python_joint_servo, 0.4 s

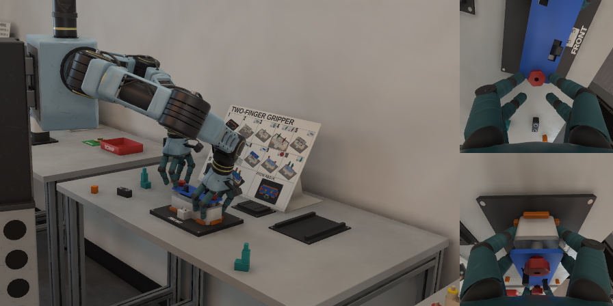R joints 70 59 -98 104 -88 59 23, 407 -190 869, -10 33 -94, -95 -30 0, 52, tips 18 -33 131, 19 35 131, -19 35 131, -19 -33 131. L joints 81 8 -103 99 -101 77 -56, 358 -48 918, 0 0 -100, -85 -53 0, 34, tips 18 25 131, 19 -25 131, -19 -24 130, -19 24 131. Torso joints 768. Base. Camera -195 -1597 1422, 41 88 -25, 91 -42 4
right.servo_j([1.218, 1.022, -1.717, 1.813, -1.532, 1.024, 0.404])
right.gripper.move(0.052)
right.move_thumb(0.018, -0.033, 0.131)
right.move_index(0.019, 0.035, 0.131)
right.move_middle(-0.019, 0.035, 0.131)
right.move_ring(-0.019, -0.033, 0.131)
left.servo_j([1.419, 0.147, -1.801, 1.725, -1.762, 1.348, -0.969])
left.gripper.move(0.034)
left.move_thumb(0.018, 0.025, 0.131)
left.move_index(0.019, -0.025, 0.131)
left.move_middle(-0.019, -0.024, 0.130)
left.move_ring(-0.019, 0.024, 0.131)
torso.move(0.768)
base.move(0.000, 0.000, 0.000)

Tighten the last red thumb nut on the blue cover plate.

right.servo_j([1.219, 1.023, -1.717, 1.814, -1.531, 1.024, 0.402])
right.gripper.move(0.037)
right.move_thumb(0.018, -0.014, 0.127)
right.move_index(0.021, 0.004, 0.122)
right.move_middle(-0.017, 0.004, 0.122)
right.move_ring(-0.017, -0.003, 0.122)
left.servo_j([1.347, 0.101, -1.740, 1.694, -1.818, 1.412, 0.152])
left.move_ring(-0.019, 0.025, 0.131)
